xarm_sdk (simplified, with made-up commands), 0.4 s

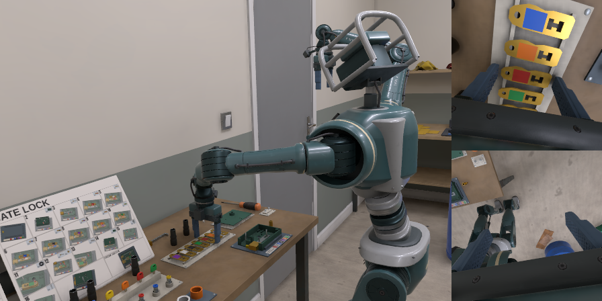R 312 -358 504, 0 0 -100, 0 -100 0, 110. L 524 202 19, 1 0 -100, -100 -1 -1, 81. Base. Camera -287 1182 595, 57 -79 -21, -82 -58 -5
right.set_servo_cartesian([311.5, -358.1, 504.4, -180.0, 0.0, 0.0])
right.set_gripper_position(850)
left.set_servo_cartesian([524.0, 201.5, 19.4, -179.7, 0.2, -89.4])
left.set_gripper_position(627)
base.move(0.0, 0.0, 0.0)

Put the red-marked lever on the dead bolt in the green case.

right.set_servo_cartesian([311.2, -358.2, 504.5, -180.0, 0.0, 0.0])
left.set_servo_cartesian([524.1, 201.4, 17.1, -179.6, 0.2, -89.4])
base.move(-0.1, 0.0, 0.0)
